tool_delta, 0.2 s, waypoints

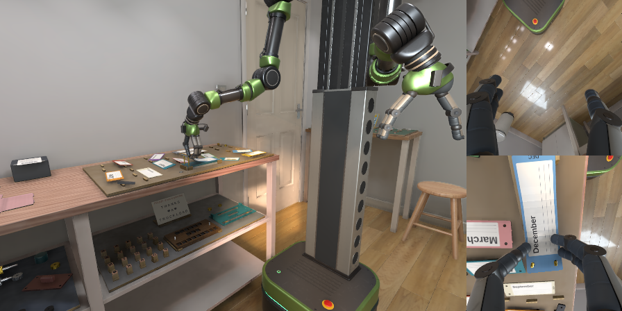R -188 225 1023, -2 100 -2, 65 0 -76, 36, tips 0 -30 145, 12 18 145, -12 28 142. L 424 81 539, 0 100 0, 97 0 -25, 126, tips 0 75 145, 12 -74 147, -12 -74 147. Base. Camera 295, -1 22 98, 100 3 0

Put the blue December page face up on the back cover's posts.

R500500513500502500486t500507499i500506501m500496503 L499497500500500500500 B500500500
